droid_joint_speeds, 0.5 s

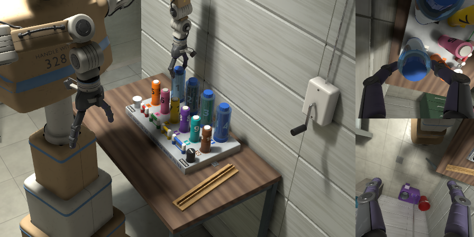R joints 124 22 -103 102 -84 31 79, 366 -180 505, 0 0 -100, 0 100 0, 126, tips 0 -74 146, 0 74 147. L joints -47 108 -48 97 6 5 -167, 71 622 185, -1 0 -100, 1 -100 0, 55, tips 0 36 146, 0 -36 146. Torso joints 699. Base. Camera 1197 -939 1410, -46 64 -61, 80 60 4

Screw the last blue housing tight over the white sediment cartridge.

[0.00, 0.01, 0.00, 0.01, 0.00, 0.00, 0.00, 0.00, 0.000, 0.000, 0.000, 0.000, 0.000, 0.000, 0.19, 0.34, -0.44, 0.26, 0.29, 0.04, 0.10, 0.49, 0.000, 0.049, 0.008, 0.000, -0.069, 0.016, 0.000, 0.000, 0.000, 0.000]
